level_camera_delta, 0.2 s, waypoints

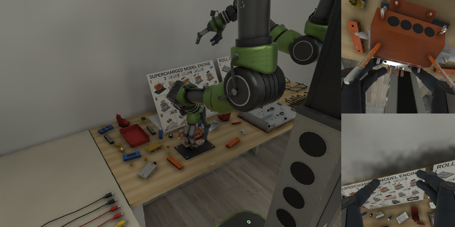R 171 251 1167, -35 77 54, 90 11 42, 73, tips 0 -46 145, 12 44 147, -12 44 147. L 102 561 754, 12 98 -15, 76 1 65, 53, tips 0 36 145, 12 -39 146, -12 -30 146. Base. Camera 1421, -1 50 87, 100 3 0

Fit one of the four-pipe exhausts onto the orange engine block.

R500500500501499499501t500500500i500500500m500500500 L500500501500500500485t500497500i500505500m500501500 B501500500
